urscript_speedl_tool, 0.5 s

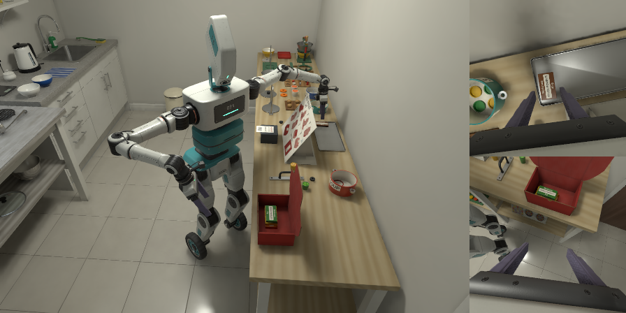R -125 978 942, 42 91 6, 14 0 -99, 100. L 612 1081 1898, 12 99 -2, -13 0 -99, 63. Base. Camera 1166, 0 61 80, 100 0 0

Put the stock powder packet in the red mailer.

speedl(in_tool([0.000, 0.000, 0.000, 0.00, 0.00, 0.00]), a=5) # right
rq_move(55) # right
speedl(in_tool([0.004, 0.003, 0.101, 0.00, 0.00, 0.00]), a=5) # left
rq_move(130) # left
set_base([0.000, 0.000, 0.000])
